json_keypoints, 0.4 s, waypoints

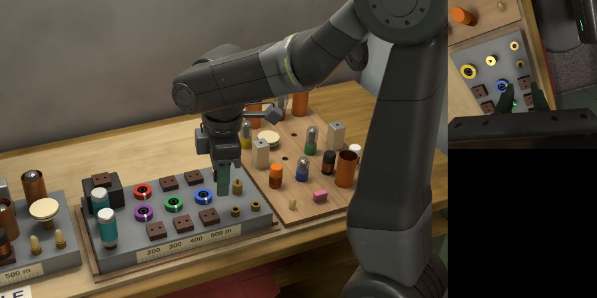R 406 90 937, 0 1 -100, -94 34 0, 30. Base. Camera -268 468 1575, 70 -40 -59, -49 -87 1
{"arm": {"points": [406.2, 89.2, 1057.0, 429.7, 82.0, 937.0, 383.0, 98.6, 937.1]}, "base": [0.0, 0.0, 0.000]}

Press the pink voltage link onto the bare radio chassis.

{"arm": {"points": [388.1, -55.6, 1021.0, 412.1, -60.3, 900.9, 363.2, -51.8, 901.1]}}
